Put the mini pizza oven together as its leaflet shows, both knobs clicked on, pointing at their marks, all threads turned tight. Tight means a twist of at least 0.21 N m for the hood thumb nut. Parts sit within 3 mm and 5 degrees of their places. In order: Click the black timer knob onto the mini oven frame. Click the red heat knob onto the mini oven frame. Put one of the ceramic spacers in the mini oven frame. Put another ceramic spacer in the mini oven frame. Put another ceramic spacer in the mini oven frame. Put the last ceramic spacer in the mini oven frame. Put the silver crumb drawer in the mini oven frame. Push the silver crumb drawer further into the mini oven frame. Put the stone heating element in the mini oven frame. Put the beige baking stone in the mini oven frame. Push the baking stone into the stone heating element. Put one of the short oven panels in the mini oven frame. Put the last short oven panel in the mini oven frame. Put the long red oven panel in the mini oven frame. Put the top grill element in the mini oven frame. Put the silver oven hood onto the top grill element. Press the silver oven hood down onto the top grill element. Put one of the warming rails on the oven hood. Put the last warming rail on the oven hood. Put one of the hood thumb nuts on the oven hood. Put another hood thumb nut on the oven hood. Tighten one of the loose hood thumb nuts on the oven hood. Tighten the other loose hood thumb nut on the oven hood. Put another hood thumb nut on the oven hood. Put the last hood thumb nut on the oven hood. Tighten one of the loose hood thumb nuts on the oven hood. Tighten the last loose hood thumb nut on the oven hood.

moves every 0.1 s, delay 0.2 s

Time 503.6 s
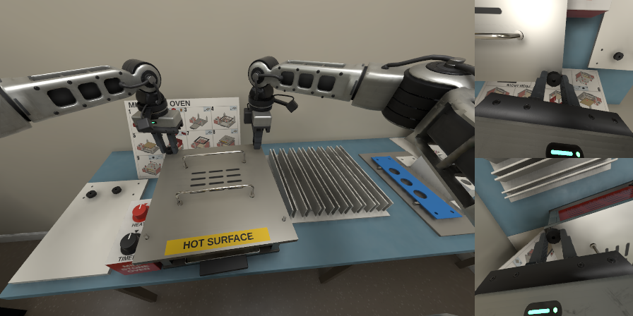C542 R519582359500600500481500402025e576524314 L451582350500600500404500530027e408526291 E492542

R504500498499558499500 L501500499500556500500
R504500497499558499500 L501500499500557500500
R504500497499558500500 L501500499500557501500
R503500496499558500500 L501500499500557501500
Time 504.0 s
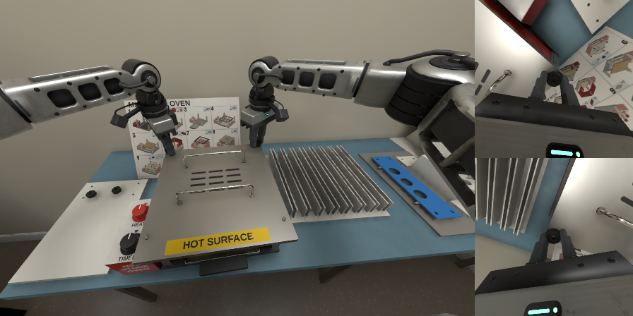C542 R519582360500600501414500449025e576523314 L451581350500600500458500591027e408527291 E492542

R503500496499558500500 L501500499500557500500
R502500496498558500500 L501500499500557500500
R502500496499558500500 L501500499500557500500
R501500496499558500500e501494498 L501500499500557500500
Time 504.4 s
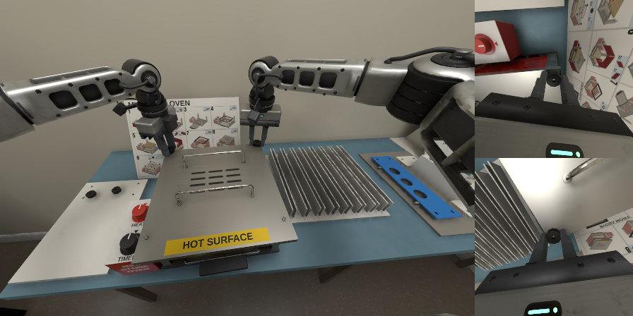C542 R520582360500600501405500531025e576522314 L451582350500600500541500591027e408528291 E492542

R501500497499558501500e498493500 L501500499500557500500
R501500497499557501500 L501500499500557500500
R500500497499557501500 L501500499500557501500
R500500498500554500500 L501500499500553501500
